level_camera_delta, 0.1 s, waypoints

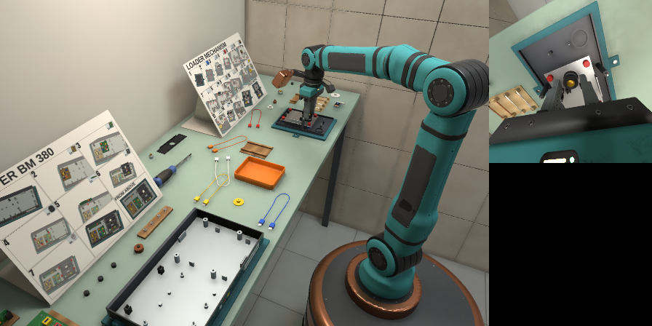R 254 707 1296, 0 100 0, -60 0 -80, 35. Base. Camera 1613, 0 59 81, 100 0 0

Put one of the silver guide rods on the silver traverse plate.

R504471512500501500500 B501500500
